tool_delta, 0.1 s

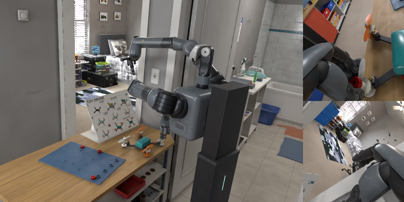R -108 358 1727, 11 90 41, -30 -37 88, 96, tips 17 -13 122, 29 106 123, 6 107 125, -18 107 121. L 136 742 1501, -2 100 2, -3 -3 100, 34, tips 17 -22 124, 26 -71 125, 6 -72 124, -13 -40 67. Base. Camera 828, 3 32 95, 100 -8 0

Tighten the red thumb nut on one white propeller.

R500500500500500500500t500500500i500500500m500500500r500500500 L501499501500500444499t500500500i500500500m500500500r500500500 B500500500
